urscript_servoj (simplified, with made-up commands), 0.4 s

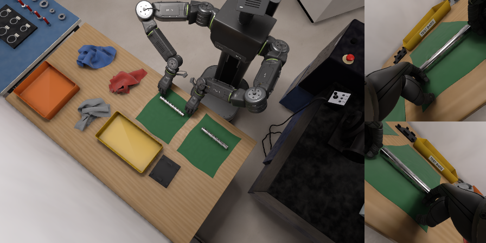R joints 102 60 -126 133 -144 66 -84, 448 -213 837, 2 0 -100, 100 -9 2, 28, tips 13 19 104, 18 60 105, 3 59 105, -10 60 102, -23 62 92. L joints 100 11 -118 112 49 -70 110, 465 -39 837, 1 1 -100, -100 10 -1, 28, tips 12 -19 104, 18 -60 106, 3 -60 105, -10 -60 102, -23 -62 92. Torso joints 649. Base. Camera 874 176 2095, -24 -16 -96, -55 84 0
right: servoj([1.7879, 1.0508, -2.1925, 2.3269, -2.5213, 1.1520, -1.4663])
right: rq_move(168)
right: set_thumb([0.013, 0.019, 0.104])
right: set_index([0.018, 0.060, 0.105])
right: set_middle([0.003, 0.059, 0.105])
right: set_ring([-0.010, 0.060, 0.102])
right: set_little([-0.023, 0.062, 0.092])
left: servoj([1.7513, 0.1868, -2.0631, 1.9500, 0.8626, -1.2251, 1.9177])
left: rq_move(167)
left: set_thumb([0.012, -0.019, 0.104])
left: set_index([0.018, -0.060, 0.106])
left: set_middle([0.003, -0.060, 0.105])
left: set_ring([-0.010, -0.060, 0.102])
left: set_little([-0.023, -0.062, 0.092])
set_torso([0.649])
set_base([0.000, 0.000, 0.0000])

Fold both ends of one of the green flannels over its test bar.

right: servoj([1.7702, 1.0453, -2.1954, 2.3163, -2.5403, 1.1449, -1.4571])
right: set_middle([0.003, 0.059, 0.104])
left: servoj([1.7367, 0.1830, -2.0702, 1.9399, 0.8467, -1.2209, 1.9217])
left: rq_move(165)
left: set_thumb([0.012, -0.019, 0.105])
left: set_index([0.018, -0.060, 0.105])
